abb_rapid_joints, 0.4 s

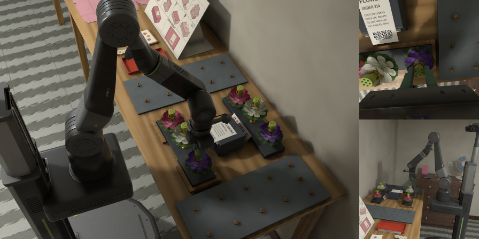R joints 9 27 109 0 44 168, 412 -119 933, 0 0 -100, 6 -100 0, 25. Torso joints 466. Base. Camera 65 -868 2060, 23 61 -76, 94 -34 0
MoveAbsJ [8.7,27.1,109.1,0.2,43.5,168.0], vmax, fine, tool0;
g_MoveTo 25.4;
Set_torso [465.7];
Set_base [0.0,0.0,0.0];

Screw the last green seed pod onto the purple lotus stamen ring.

MoveAbsJ [8.9,27.4,109.3,0.1,43.2,169.1], vmax, fine, tool0;
g_MoveTo 40.4;
Set_base [-0.1,-0.1,0.0];
